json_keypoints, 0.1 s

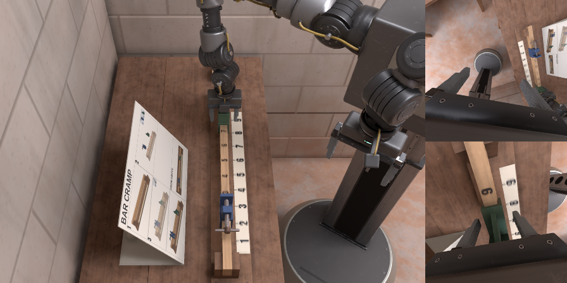R 133 -538 101, -1 0 -100, -56 83 0, 70. L 382 -62 511, 0 0 -100, 0 -100 0, 110. Base. Camera 959 -41 1251, -50 -33 -80, -55 83 1
{"right": {"points": [133.7, -538.0, 220.7, 158.0, -575.4, 100.6, 107.7, -500.5, 100.9]}, "left": {"points": [381.7, -61.8, 630.6, 381.6, -126.8, 510.6, 381.6, 3.2, 510.6]}, "base": [0.0, 0.0, 0.000]}

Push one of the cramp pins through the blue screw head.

{"right": {"points": [133.8, -538.3, 242.5, 158.1, -575.7, 122.3, 107.8, -500.8, 122.7]}, "left": {"points": [381.9, -62.0, 630.7, 381.9, -127.0, 510.7, 381.9, 3.0, 510.7]}}
